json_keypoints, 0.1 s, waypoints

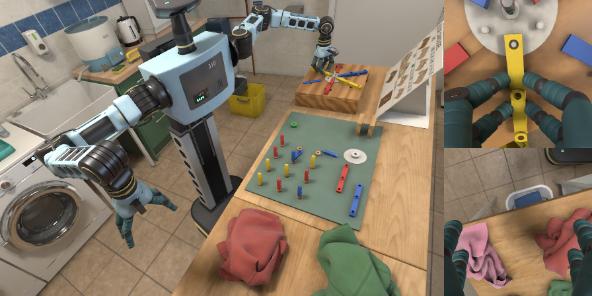R 361 -440 258, 0 0 -100, 0 100 0, 112, tips 19 -66 131, 19 66 131, -19 66 131, -19 -66 131. L 197 668 101, 0 0 -100, -33 -95 0, 9, tips 19 11 130, 19 -14 131, -19 -12 130, -19 14 131. Base. Camera 796 -450 776, -62 40 -68, 67 71 -19
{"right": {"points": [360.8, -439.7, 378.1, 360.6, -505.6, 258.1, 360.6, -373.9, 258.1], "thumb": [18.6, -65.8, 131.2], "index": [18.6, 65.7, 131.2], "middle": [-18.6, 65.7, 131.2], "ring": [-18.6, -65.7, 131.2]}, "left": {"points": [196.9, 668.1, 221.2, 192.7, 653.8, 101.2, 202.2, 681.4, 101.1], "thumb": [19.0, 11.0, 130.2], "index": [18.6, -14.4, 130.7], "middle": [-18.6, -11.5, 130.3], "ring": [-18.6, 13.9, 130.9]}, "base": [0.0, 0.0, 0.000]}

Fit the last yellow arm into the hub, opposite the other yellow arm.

{"right": {"points": [360.5, -440.3, 377.9, 360.5, -506.1, 257.8, 360.4, -374.4, 257.9]}, "left": {"points": [197.3, 667.7, 220.7, 193.6, 655.7, 100.7, 202.1, 679.3, 100.7], "thumb": [18.8, 12.1, 130.3], "index": [18.6, -15.4, 130.8], "middle": [-18.6, -12.6, 130.4], "ring": [-18.6, 15.0, 130.9]}, "base": [0.2, -0.5, -0.001]}
